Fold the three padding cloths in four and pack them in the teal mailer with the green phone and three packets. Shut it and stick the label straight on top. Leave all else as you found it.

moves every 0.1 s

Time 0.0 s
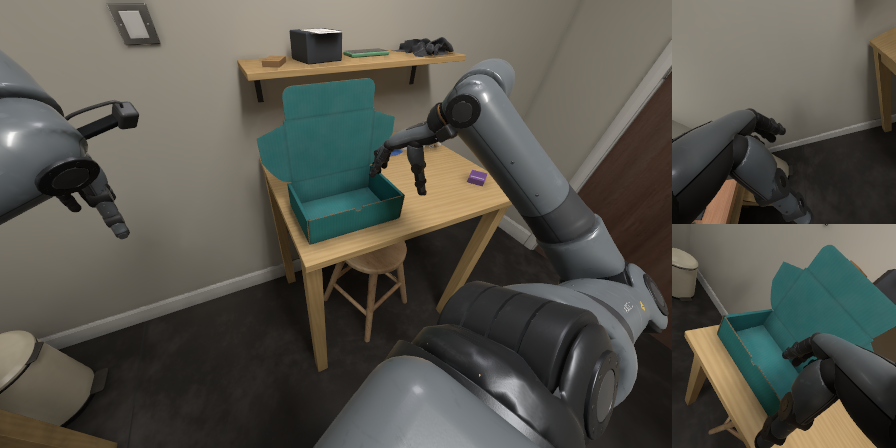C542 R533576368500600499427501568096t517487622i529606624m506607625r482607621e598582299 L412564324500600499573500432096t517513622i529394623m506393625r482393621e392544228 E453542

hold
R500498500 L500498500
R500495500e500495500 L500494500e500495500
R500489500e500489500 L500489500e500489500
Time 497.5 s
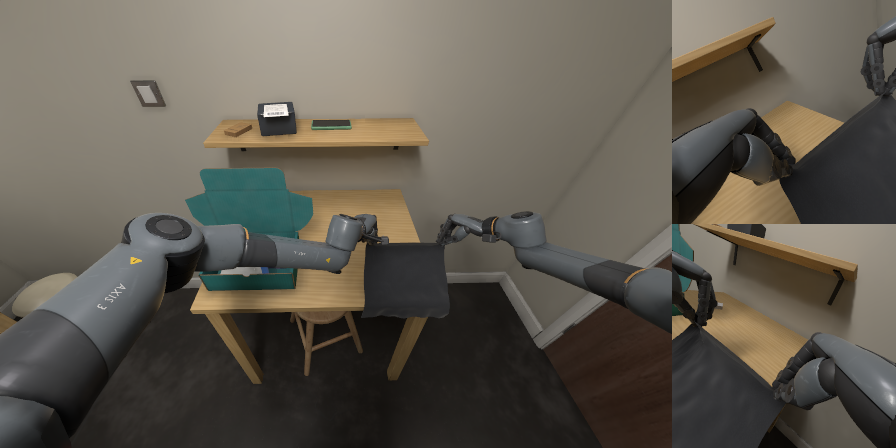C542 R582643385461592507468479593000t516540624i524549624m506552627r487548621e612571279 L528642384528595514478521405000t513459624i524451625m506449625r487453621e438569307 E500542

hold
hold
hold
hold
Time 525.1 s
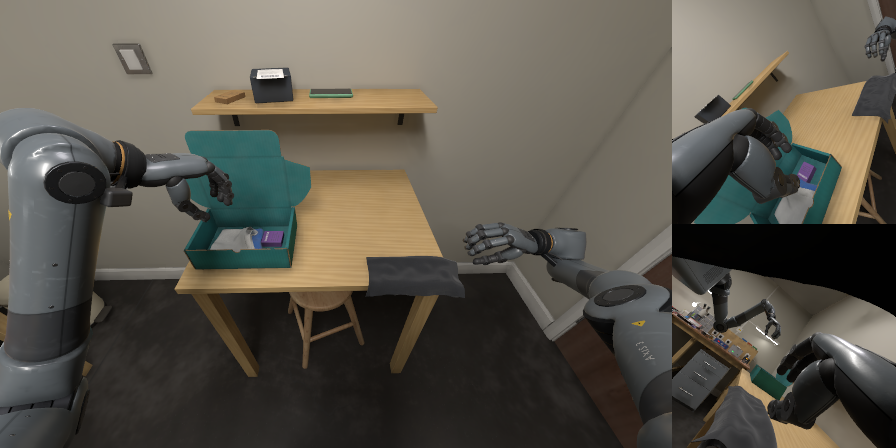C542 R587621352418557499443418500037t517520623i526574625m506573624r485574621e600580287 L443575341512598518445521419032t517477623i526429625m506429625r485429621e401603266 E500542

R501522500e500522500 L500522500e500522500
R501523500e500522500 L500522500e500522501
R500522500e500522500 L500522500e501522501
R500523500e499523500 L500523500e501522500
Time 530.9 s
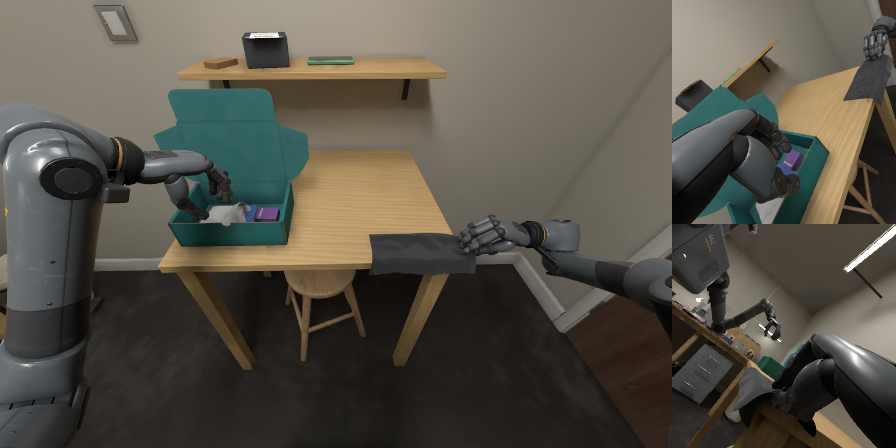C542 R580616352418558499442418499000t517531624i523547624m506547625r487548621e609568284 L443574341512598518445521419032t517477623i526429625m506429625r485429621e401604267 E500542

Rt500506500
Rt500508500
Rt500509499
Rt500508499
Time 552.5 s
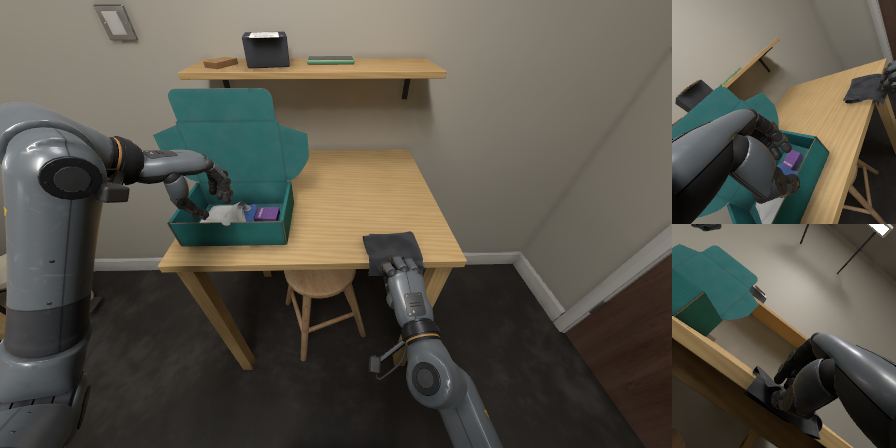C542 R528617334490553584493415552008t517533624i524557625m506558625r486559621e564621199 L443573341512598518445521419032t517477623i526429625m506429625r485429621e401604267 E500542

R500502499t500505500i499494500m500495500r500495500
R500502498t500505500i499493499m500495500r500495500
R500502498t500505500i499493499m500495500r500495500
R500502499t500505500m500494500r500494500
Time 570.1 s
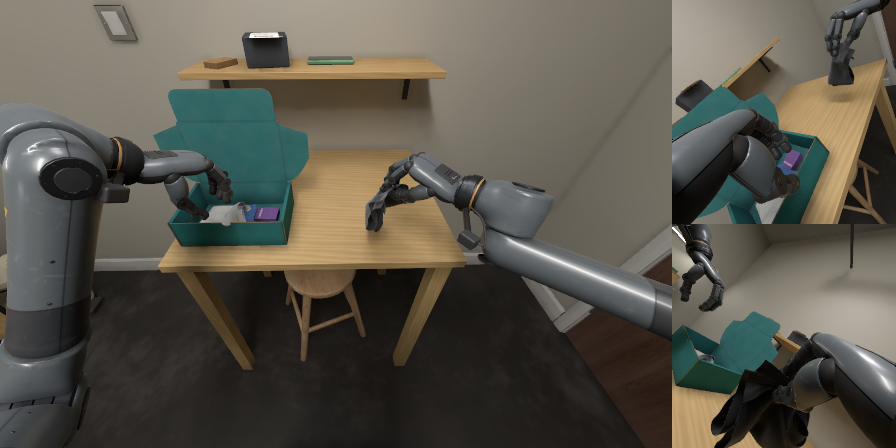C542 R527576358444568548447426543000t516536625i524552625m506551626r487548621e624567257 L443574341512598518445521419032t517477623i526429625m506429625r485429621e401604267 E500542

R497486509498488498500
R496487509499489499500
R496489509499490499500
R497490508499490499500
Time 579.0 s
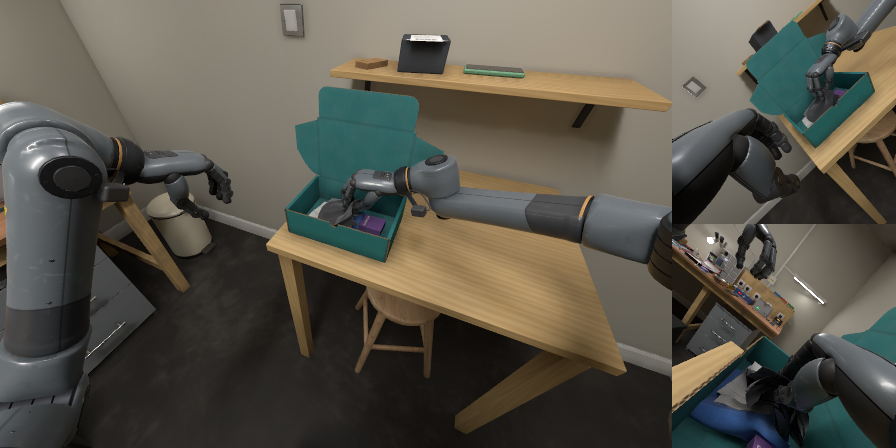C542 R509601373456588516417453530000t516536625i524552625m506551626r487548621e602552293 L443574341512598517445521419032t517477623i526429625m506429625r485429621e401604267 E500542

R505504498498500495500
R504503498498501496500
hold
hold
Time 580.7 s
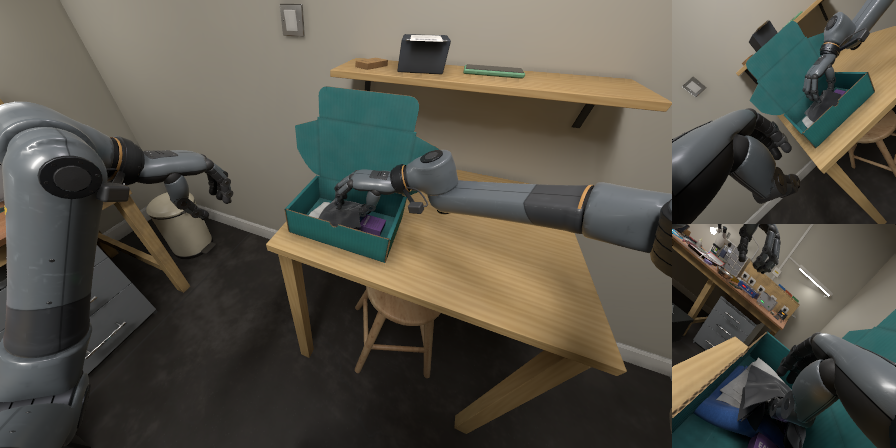C542 R509602373462591514414459531033t517522623i526572625m506571624r485572621e600548294 L443574341512598517445521419032t517477623i526429625m506429625r485429621e401604267 E500542

R507501496499501497500
R507501496499501497500
R507501496499501497500
R506501496499501497500
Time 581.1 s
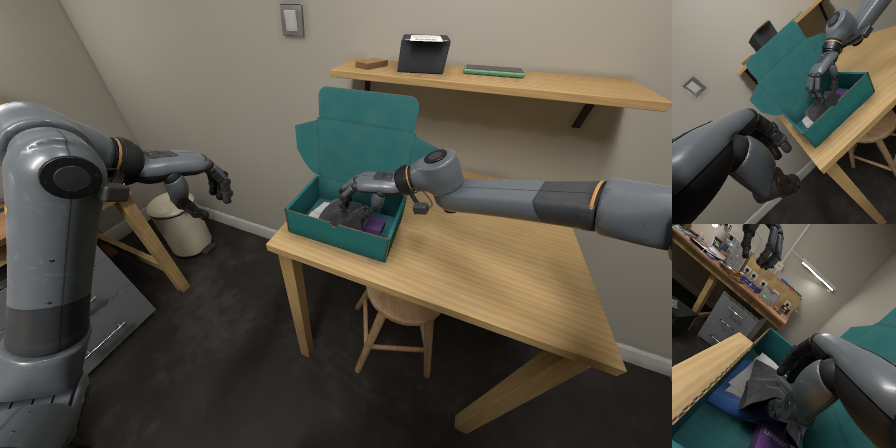C542 R512602371466593513413463533034t517521623i526572625m506572624r485572621e602545293 L443574341512598517445521419032t517477623i526429625m506429625r485429621e401604267 E500542

R507501495498501496500
R508500494497501494500
R509500494497501493500
R509499495498501494500
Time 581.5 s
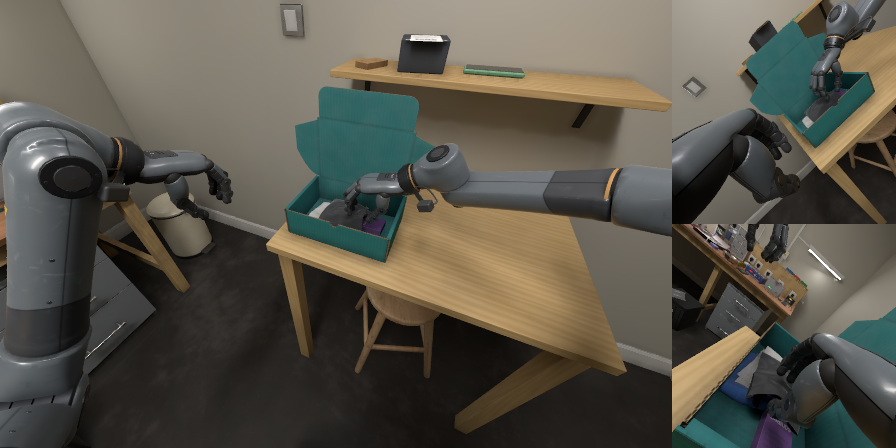C542 R516603369474596510411472536034t517521623i526572625m506572624r485572621e602539292 L443574341512598517445521419032t517477623i526429625m506429625r485429621e401604267 E500542

R507491495498501495500
R506483496498502496500
R504478496499502497500
R504477496499502497500
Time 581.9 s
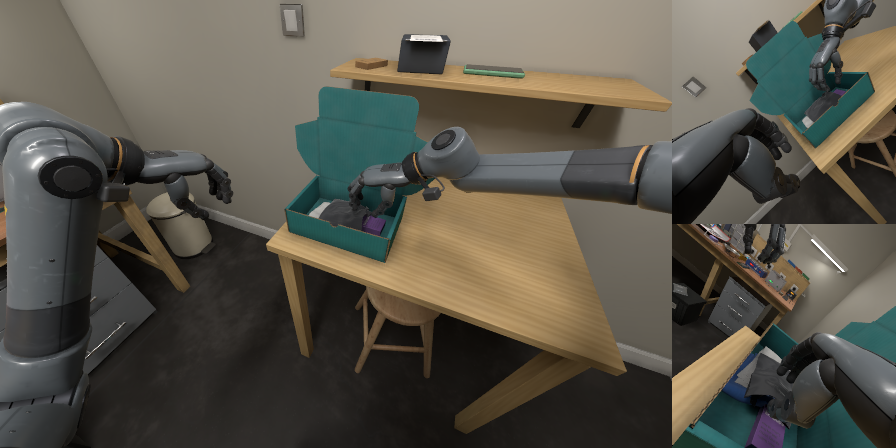C542 R519595367479597509411478539034t517521623i526572625m506572624r485572621e602532289 L443574341512598517445521419032t517477623i526429625m506429625r485429621e401604267 E500542

R507475495498502497500
R509474492498501497500
R510472491499501497500
R511472492499502497500
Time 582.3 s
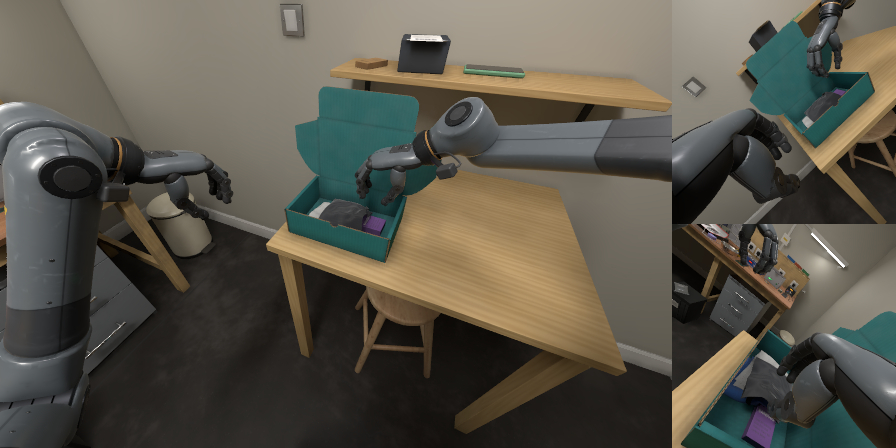C542 R523584364484598508411482542034t517521623i526572625m506572624r485572621e603523284 L443574341512598517445521419032t517477623i526429625m506429625r485429621e401604267 E500542

R511472492498502497500
R509474492498501497500
R506484495
R502494499
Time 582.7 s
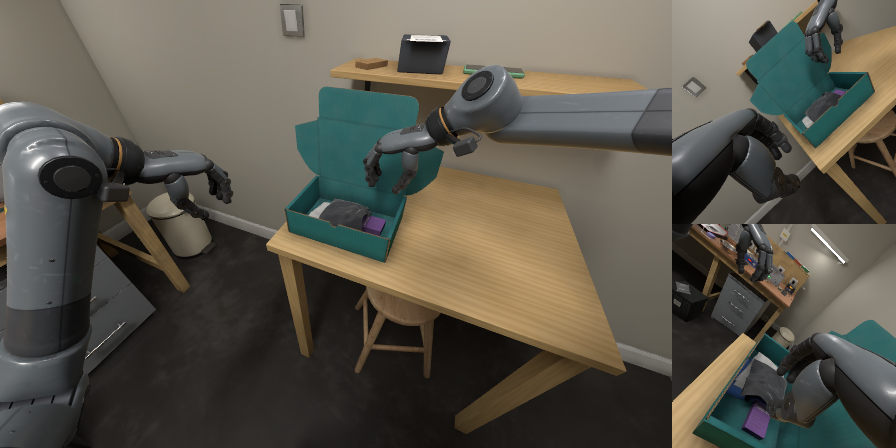C542 R526575361487599506411486543034t517521623i526572625m506572624r485572621e604518280 L443574341512598517445521419032t517477623i526429625m506429625r485429621e401604267 E500542

hold
hold
R509500495500501500500t500497500i500503500m500503500r500503500
R519500490t500492500i501508500m500509500r499508500e511498485
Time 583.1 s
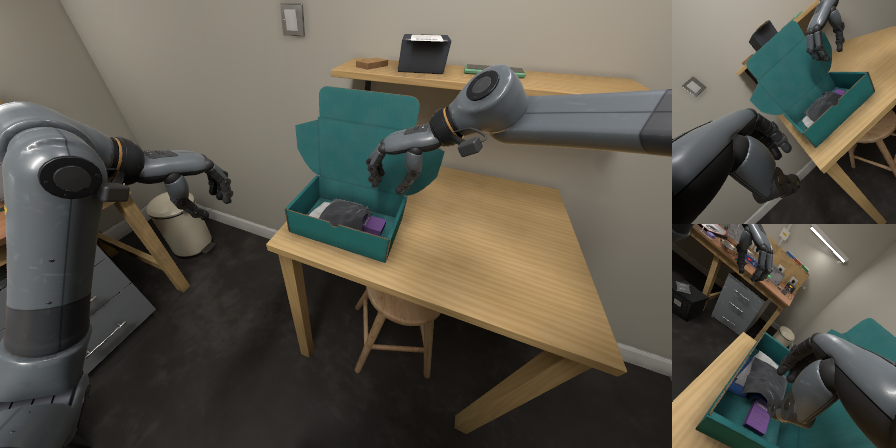C542 R529575360487599506411486544037t517520623i526574625m506573624r485574621e605518278 L443574341512598517445521419032t517477623i526429625m506429625r485429621e402604267 E500542

R528500487500501500500t500486500i501513500m500514500r499513500 L501499499
R533501485500502500500t500483500i502516500m500517500r499515501
R537501483t500482500i502517500m500517500r499516500 L501500500
R539501483500501500500t500488500r499512500
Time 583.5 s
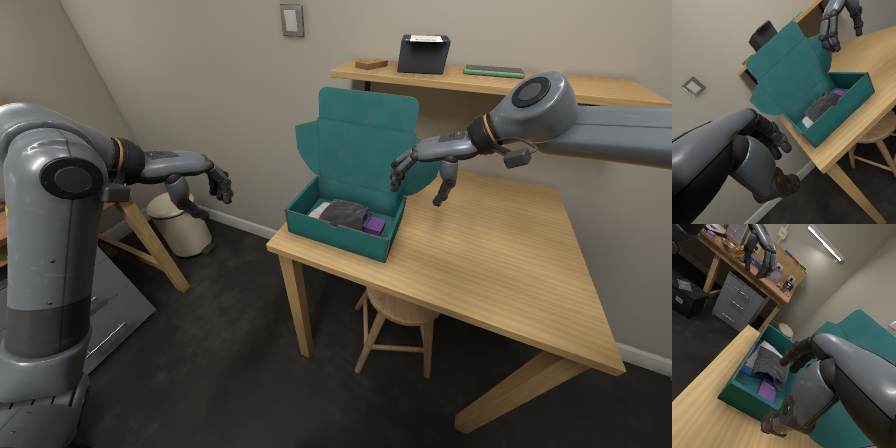C542 R543576353487599507412485546077t517500624i528593625m506594624r483592621e613520268 L443574341512598517445521419032t517477623i526429625m506429625r485429621e401604267 E500542

R539504484499502499500
R538508486
R536512490500501500500 L499500500
R534516493500501500500
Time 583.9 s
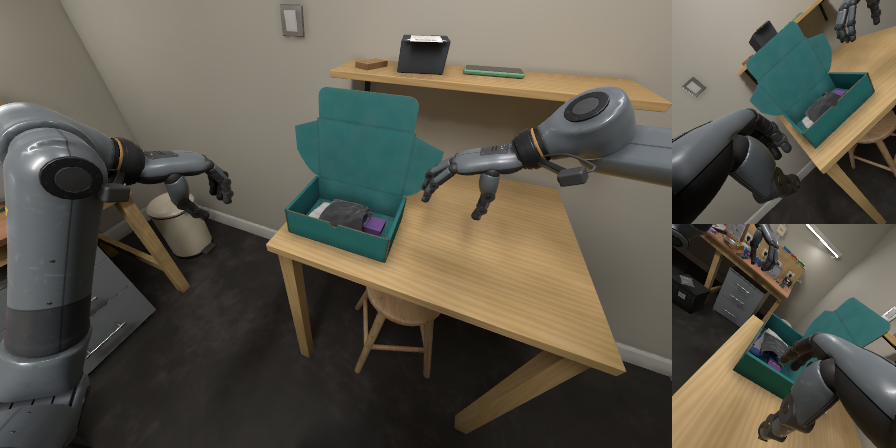C542 R560580348488599507413486548084t517497624i528596625m506597624r483597621e619524257 L443574341512598517445521419032t517477623i526429625m506429625r485429621e401604267 E500542

R529516494499501500500
R522513496
R512508499
hold
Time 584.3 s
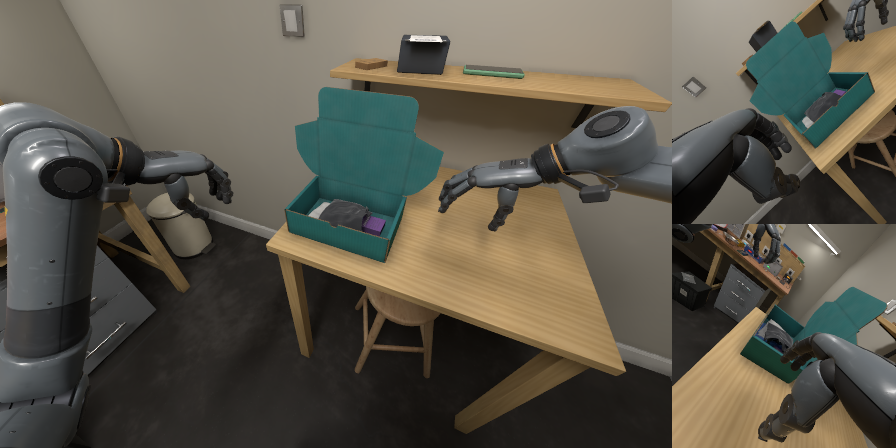C542 R568584347487599507414486548084t517497624i528596625m506597624r483597621e621527253 L443574341512598517445521419032t517477623i526429625m506429625r485429621e401604267 E500542

hold
hold
B501500499
B508500493
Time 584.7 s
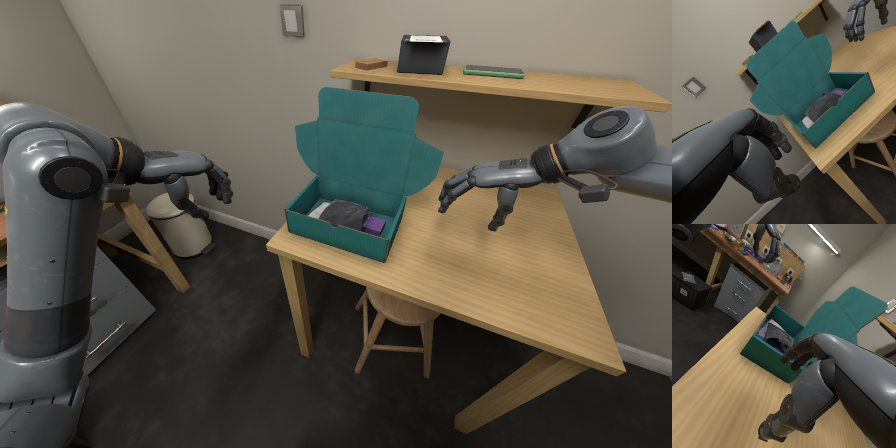C542 R568584347488599507414486548084t517497624i528596625m506597624r483597621e621527253 L443574341512598517445521419032t517477623i526429625m506429625r485429621e401604267 E500542

B522500482
B537499469
R502503504500501500500 L502503505 B549498460
B555498456
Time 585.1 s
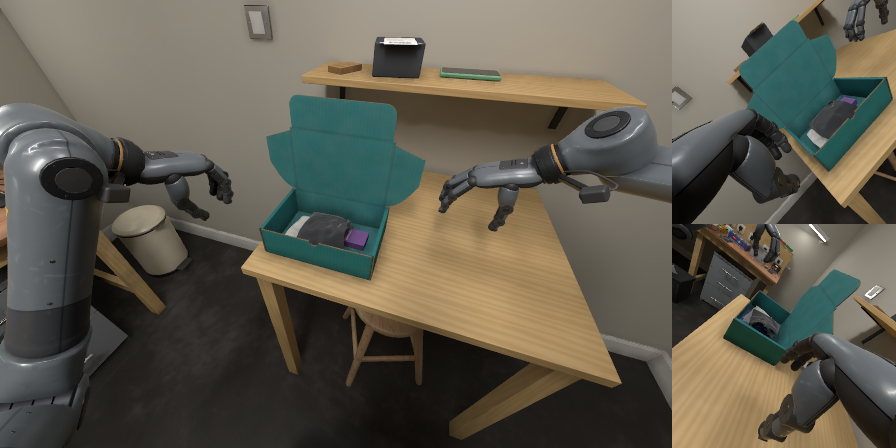C542 R568584347488599507414486549084t517497624i528596625m506597624r483597621e621527251 L443574341512598517445521419032t517477623i526429625m506429625r485429621e401604262 E500542

B556498456
B551498460
L500499499 B542499467
B529499478
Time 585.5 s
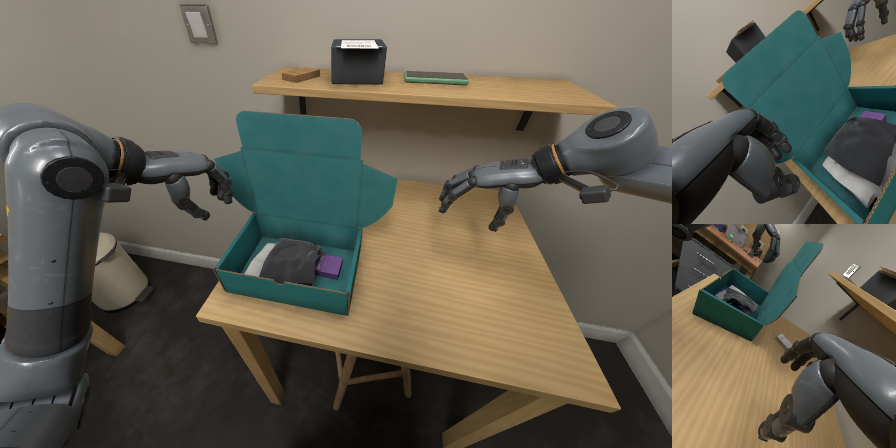C542 R568585346488599507414486549084t517497624i528596625m506597624r483597621e621527250 L443574341512598516445520419032t517477623i526429625m506429625r485429621e401604264 E500542

L499498497 B514500490
R498498497 L498498496
hold
hold
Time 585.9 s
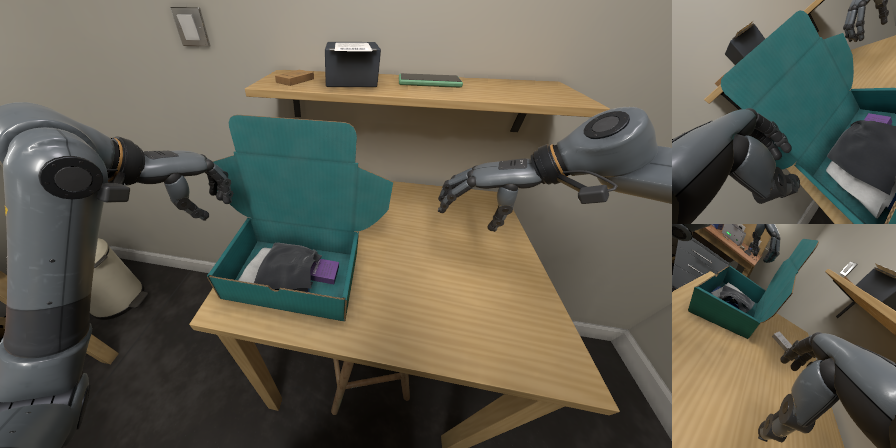C542 R567584347488599507414486549084t517497624i528596625m506597624r483597621e622527253 L443574341512598517445521419032t517477623i526429625m506429625r485429621e402604268 E500542

hold
hold
hold
hold
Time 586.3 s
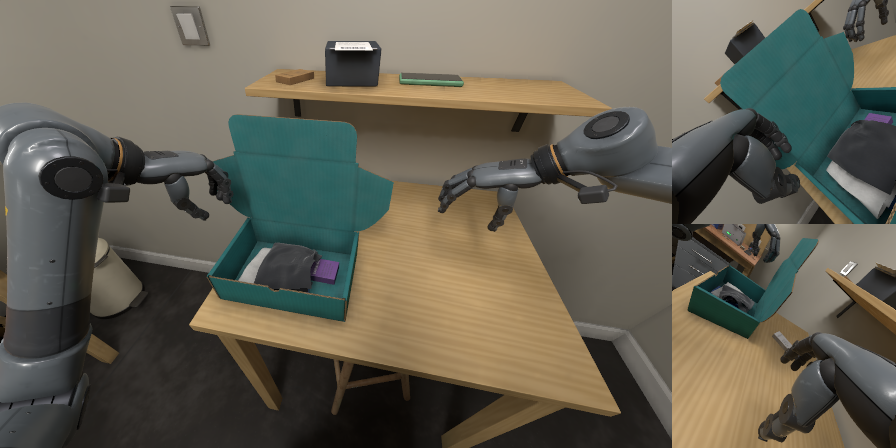C542 R567584347488599507414486549084t517497624i528596625m506597624r483597621e621527252 L443574341512598517445521419032t517477623i526429625m506429625r485429621e401604267 E500542

R496501505
R491504512
R488505517499499499500
R486506519
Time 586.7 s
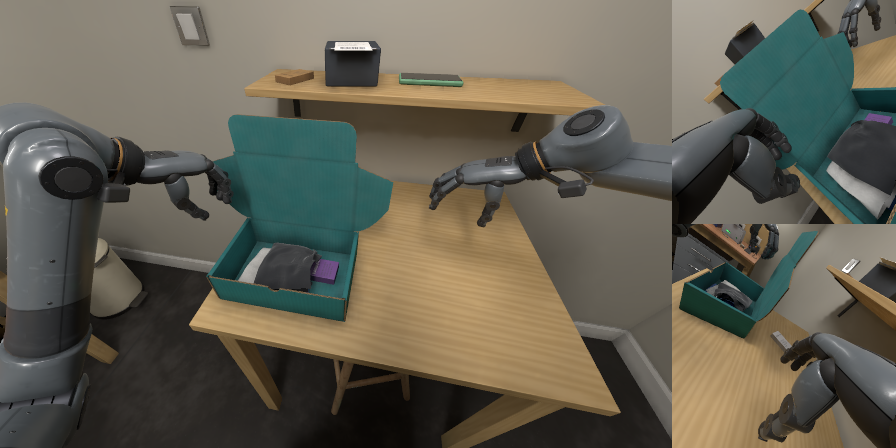C542 R564586352489599506413487548084t517497624i528596625m506597624r483597621e620526258 L443574341512598517445521419032t517477623i526429625m506429625r485429621e401604267 E500542

R483507520500499499500
R481507522
R479508523500499499500
R477509523
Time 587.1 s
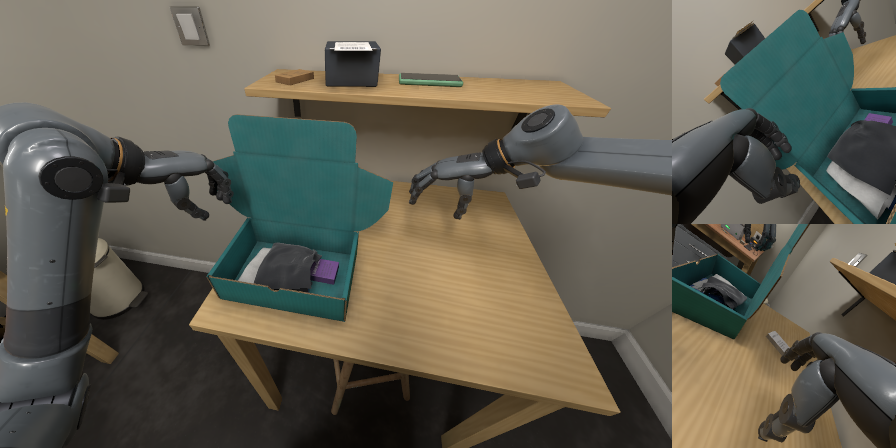C542 R555590362490599505413489547084t517497624i528596625m506597624r483597621e614525270 L443574341512598517445521419032t517477623i526429625m506429625r485429621e401604267 E500542

R475510524500499499500
R472510523500498499500
R470511522
R470512521500499499500
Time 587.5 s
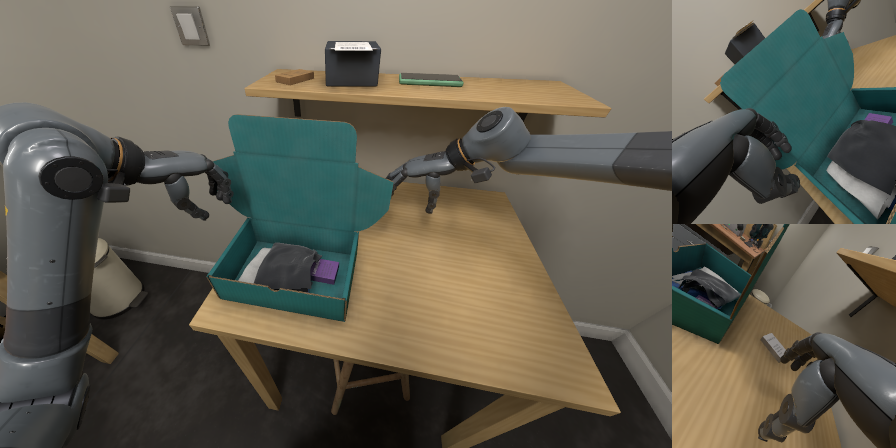C542 R543595372491600505411490545084t517497624i528596625m506597624r483597621e606527283 L443574341512598517445521419032t517477623i526429625m506429625r485429621e401604267 E500542

R469512521
R469513520499500499500
R469513518499500498500e472505524
R468513515e473505521
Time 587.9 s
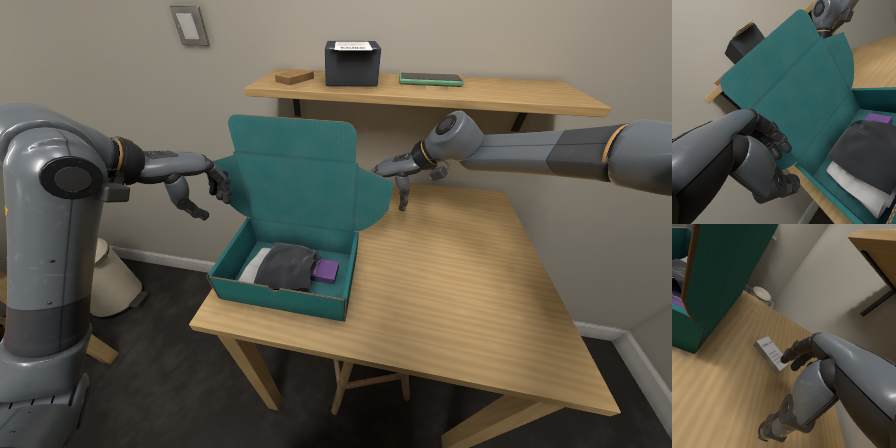C542 R529600380493600503411493545084t517497624i528596625m506597624r483597621e594530294 L443574341512598517445521419032t517477623i526429625m506429625r485429621e401604267 E500542

R467511512e475505518
R469510510e477505515
R471509509500501499500e478506513
R472509508
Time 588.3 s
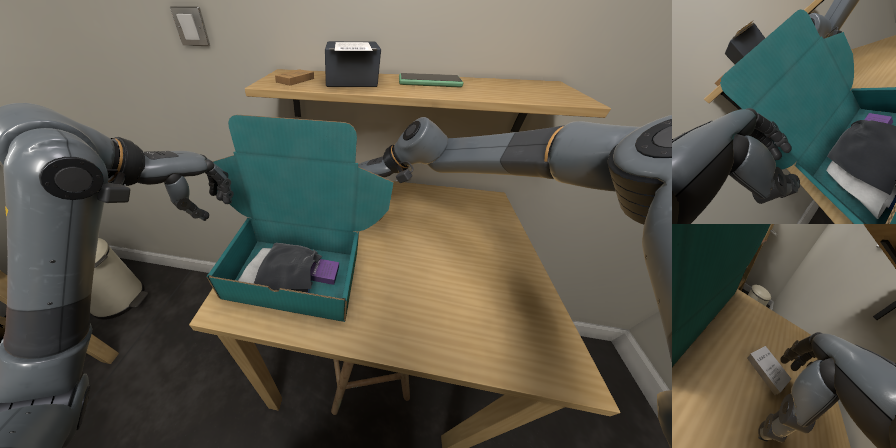C542 R516605385495600502411494546084t517497624i528596625m506597624r483597621e583533302 L443574341512598517445521419032t517477623i526429625m506429625r485429621e401604267 E500542

R474507506500501499500
R477506505
R480504504501501500500
R484504503500501500500
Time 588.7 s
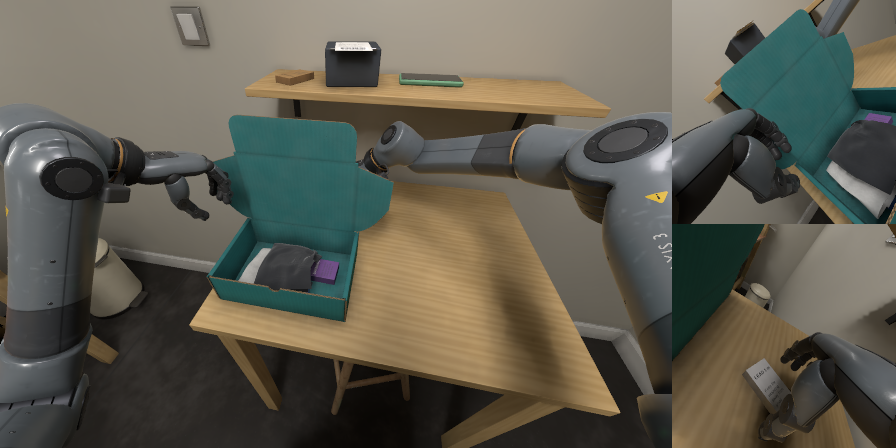C542 R506608387495600502412495547084t517497624i528596625m506597624r483597621e575535305 L443574341512598517445521419032t517477623i526429625m506429625r485429621e401604267 E500542

R491502502500501500500
hold
hold
hold
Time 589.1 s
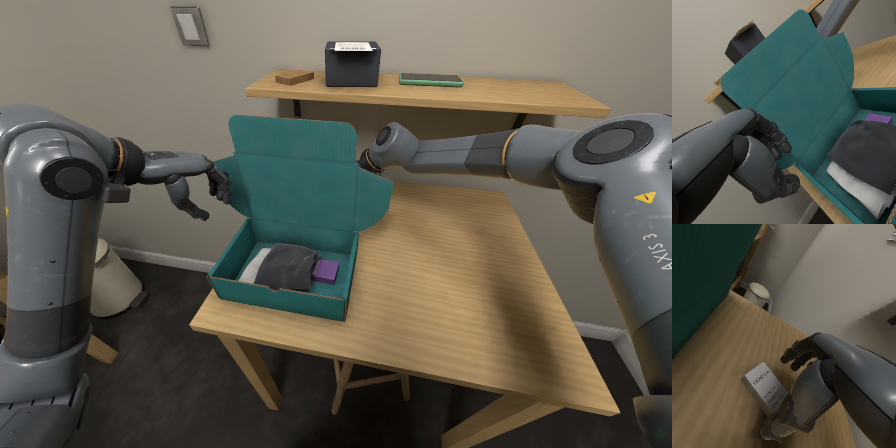C542 R505608387495600502412495547084t517497624i528596625m506597624r483597621e573535306 L443574341512598517445521419032t517477623i526429625m506429625r485429621e401604267 E500542

R499503500500501500500t500503500i500497500m500497500r500498500
R498507500500502500500t500502500i500499500m500499500r500496500
R497510499500503499500t500506501i500497501m500497501
R497509500500503499500t500501500i500500499m500499500
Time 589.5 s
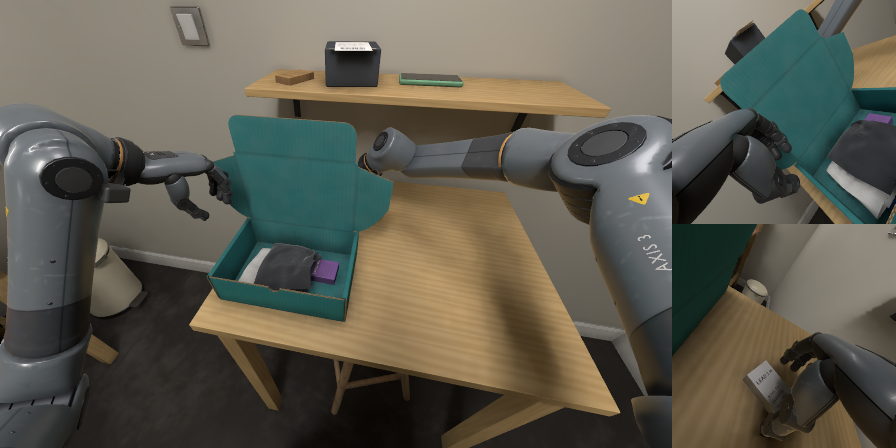C542 R504611387496600502413495550079t517499624i528595625m506595624r483593621e573536306 L443574341512598517445521419032t517477623i526429625m506429625r485429621e401604267 E500542

R497508500500503500500t500503500i500497500m500498500
R498509500500503500500t500506500i500496500m500498500
R498509499499503499500t500499500i500499500m500499500
R498508500t500498500
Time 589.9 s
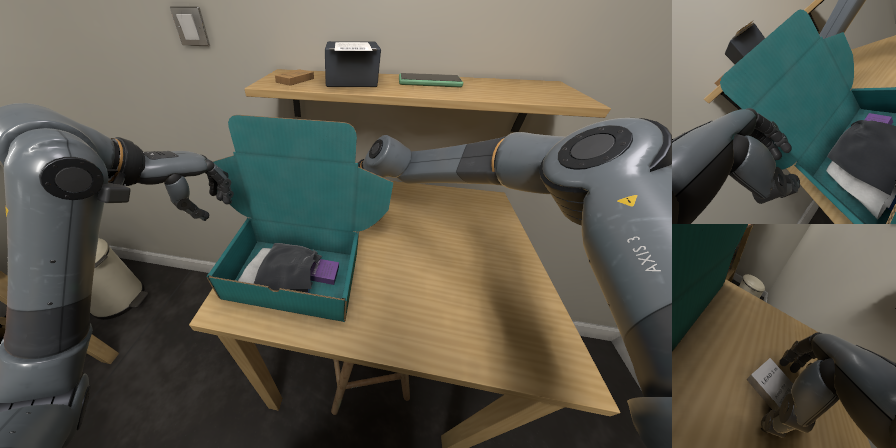C542 R503615387497600502416497554073t517503624i528591625m506593625r483593621e571537307 L443574341512598517445521419032t517477623i526429625m506429625r485429621e401604267 E500542

R499505500500502500500
R500502500
hold
R501499500t500501500i500497500m500497500r500498500
Rt500503500i499494500m500495500r500496500
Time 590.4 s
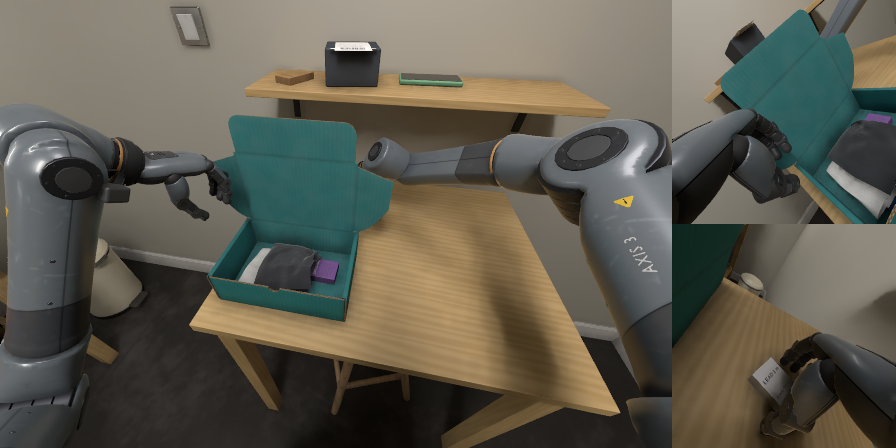C542 R503616387497600502417496555075t517501624i528592625m506593625r483593621e571537307 L443574341512598517445521419032t517477623i526429625m506429625r485429621e401604267 E500542

Rm500495500r500496500
Rt500503500i499494500m500495500r500496500
Rt500503500i499495500m500495500r500495500
Ri499495500m500495500r500495500
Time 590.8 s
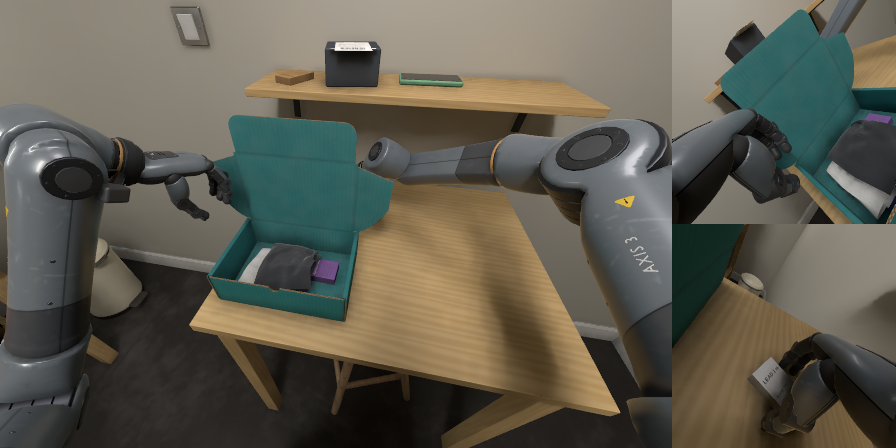C542 R503616387497600502417496555064t517505624i527584625m506586625r484587621e571537307 L443574341512598517445521419032t517477623i526429625m506429625r485429621e401604267 E500542

Rt500503500i500495500m500495500r500495500
Rt500503500i500495500m500495500r500495500
Ri500495500m500495500r500495500
Rt500503500i500495500m500495500r500495500
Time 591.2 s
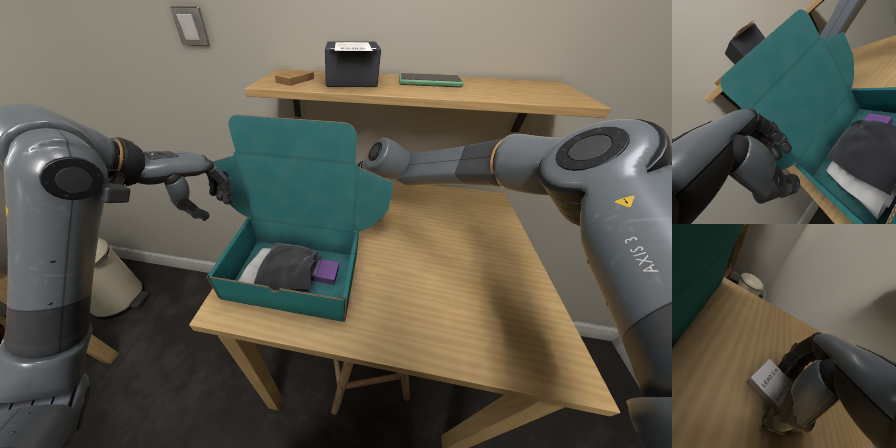C542 R503616387497600502417496555055t517508624i526578625m506580625r484581621e571537307 L443574341512598517445521419032t517477623i526429625m506429625r485429621e401604267 E500542

Rt500503500i500495500m500495500r500495500
Rt500504500i500495500m500495500r500495500
Rt500504500i500495500m500495500r500495500
Rt500504500i500495500m500495500r500495500
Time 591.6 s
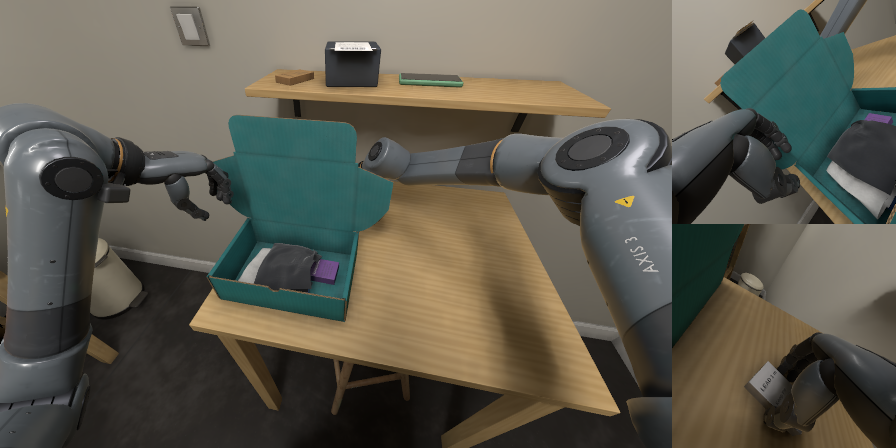C542 R503616387497600502417496555046t517511624i526573625m506573625r485575621e571537307 L443574341512598517445521419032t517477623i526429625m506429625r485429621e401604267 E500542

Rt500499500i500501500m500495500r500495500
Ri500501500m500495500r500494500
Rm500495500r500494500
Rt500503500i500498500m500500499r500495500
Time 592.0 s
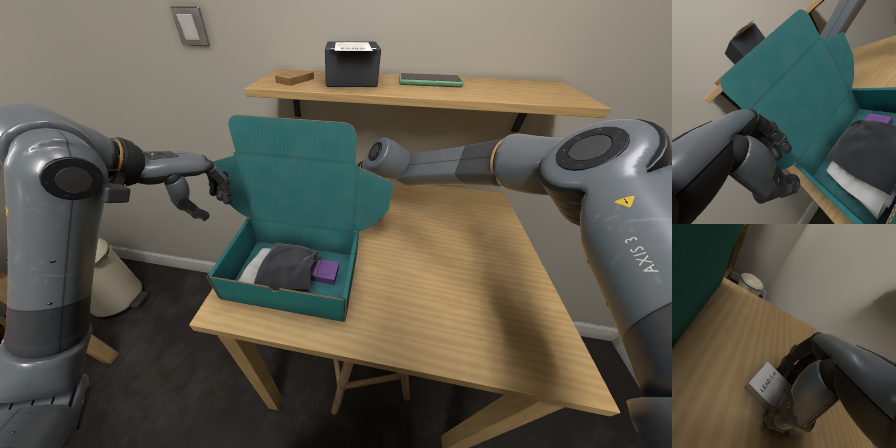C542 R503616387497600502417496555045t517510624i526574625m506568625r486568621e571537307 L443574341512598517445521419032t517477623i526429625m506429625r485429621e401604267 E500542

Rt500509499i500496499m500500499
Rt500513499i500494499m500499499
Rt500512499i500494499m500497499
Rt501512499i499492499m500495499r500497499
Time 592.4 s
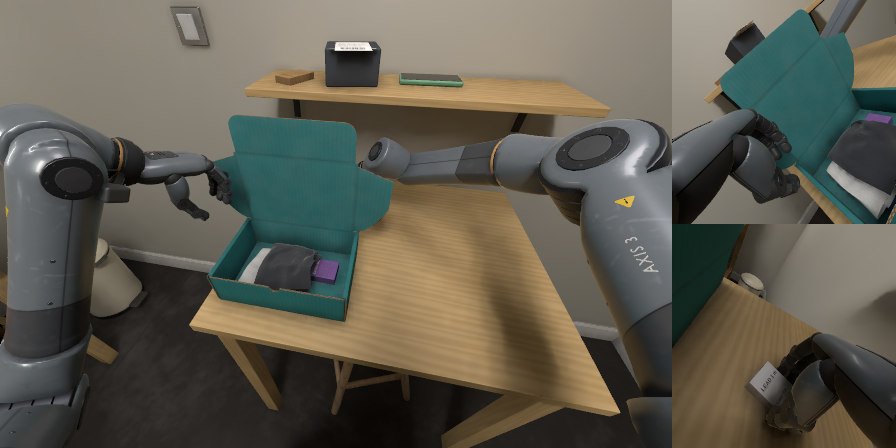C542 R503616387497600502417496555042t517513624i526572625m506569624r486566621e571537307 L443574341512598517445521419032t517477623i526429625m506429625r485429621e401604267 E500542

R499500500
hold
hold
hold
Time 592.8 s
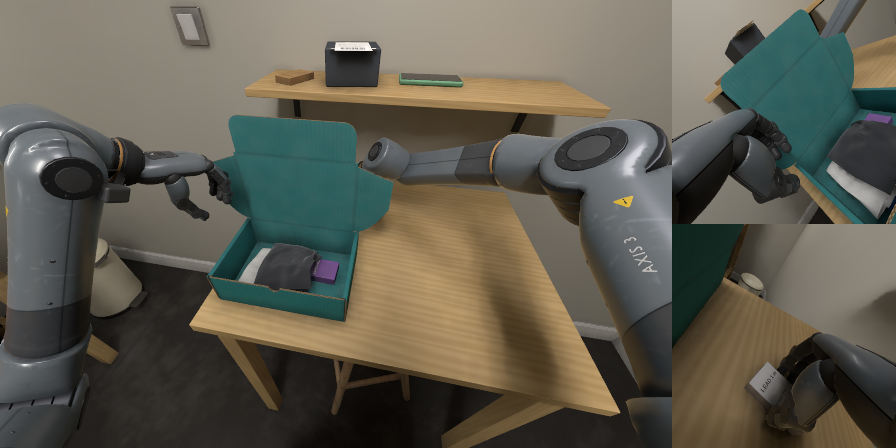C542 R503616387497600502417496555041t517512624i526571625m506568624r486565621e571537307 L443574341512598517445521419032t517477623i526429625m506429625r485429621e401604267 E500542

R503493499500498500500
R507486498500497500500
R511484498500497500500
R512486497500498500500
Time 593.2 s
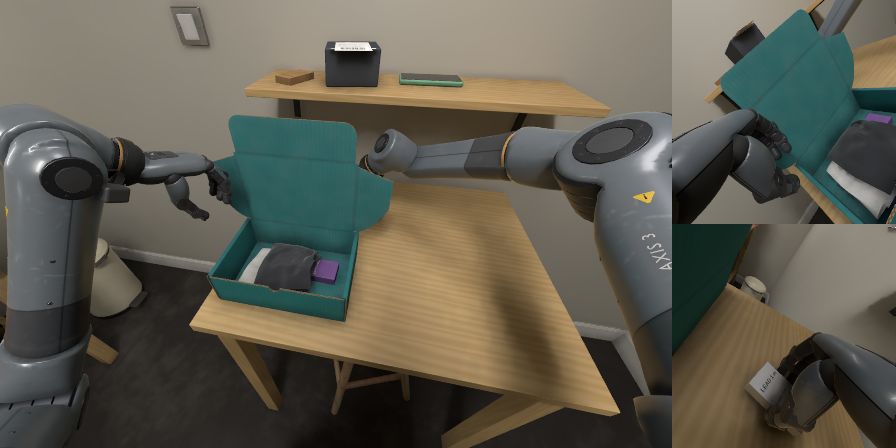C542 R506611387497600502415497552041t517512624i526571625m506568624r486565621e573535306 L443574341512598517445521419032t517477623i526429625m506429625r485429621e401604267 E500542

R516489496500498500500
R519491495500498500500
R523491494500498501500
R526491494500498501500
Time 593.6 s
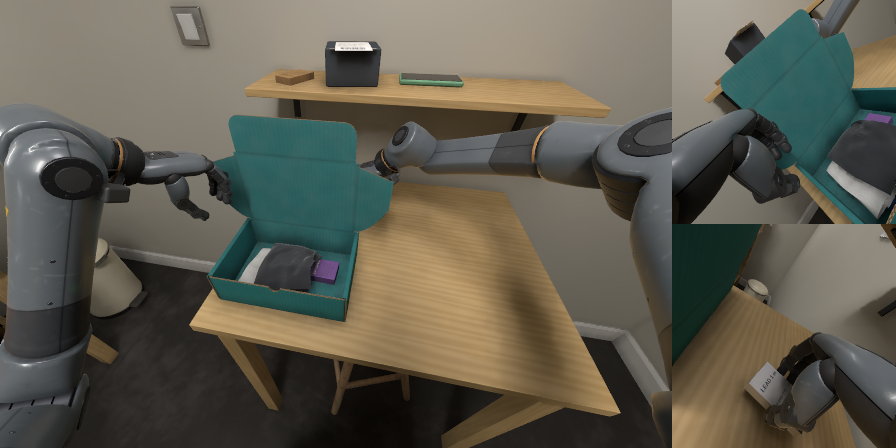C542 R515606384496600502413495549041t517512624i526571625m506568624r486565621e580532303 L443574341512598517445521419032t517477623i526429625m506429625r485429621e401604267 E500542

R529493493500498500500
R530494492500497500500
R529492492500497500500
R529491492500498501500
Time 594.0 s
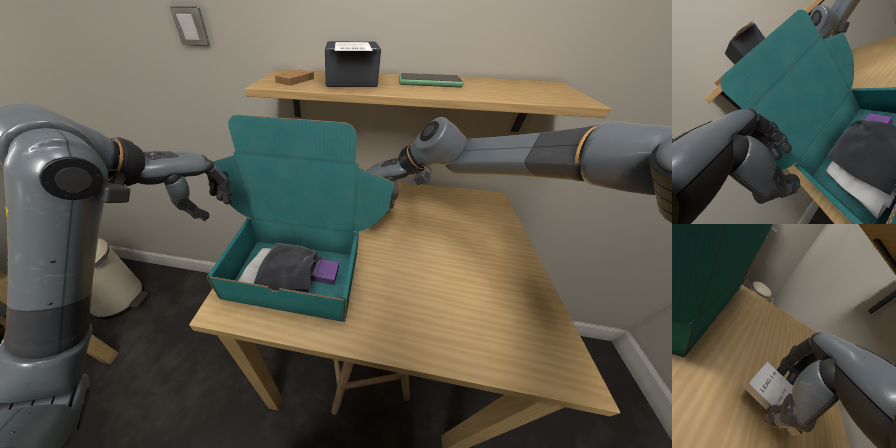C542 R528603381496600503411495546041t517512624i526571625m506568624r486565621e590531298 L443574341512598517445521419032t517477623i526429625m506429625r485429621e401604267 E500542

R529491489500497500500
R531491486500497500500
R532490482500497500500
R533489478499497500500
